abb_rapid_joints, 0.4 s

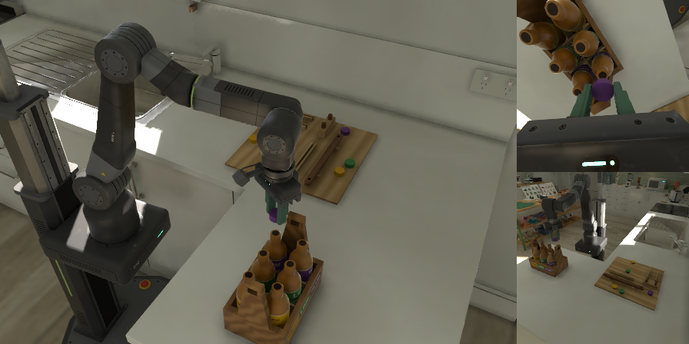R joints -6 28 69 0 84 -50, 572 -14 1146, 0 0 -100, -83 57 0, 32. Torso joints 476. Camera 827 -724 1924, -29 70 -65, 92 39 0
MoveAbsJ [-5.7,27.6,68.8,0.1,83.6,-49.9], vmax, fine, tool0;
g_MoveTo 32.0;
Set_torso [475.6];

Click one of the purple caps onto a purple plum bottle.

MoveAbsJ [-5.7,27.9,69.8,0.1,82.4,-49.9], vmax, fine, tool0;
g_MoveTo 22.1;
